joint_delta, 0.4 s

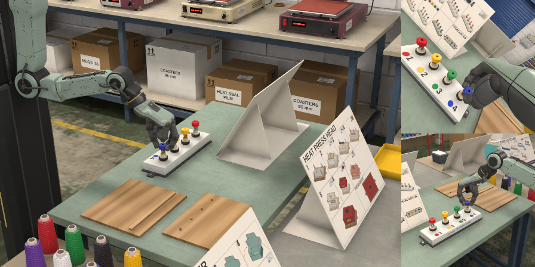R joints -14 -14 118 4 -67 -5, 461 131 96, 0 1 -100, 94 33 0, 16, tips 14 39 148, 31 71 149, 8 78 151, -14 52 67. Torso joints 836. Base. Camera 1587 -1249 988, -52 74 -43, 82 57 -2

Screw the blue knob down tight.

R503502501495494501487t499500500i500499500m500500501r500500500 B500500500
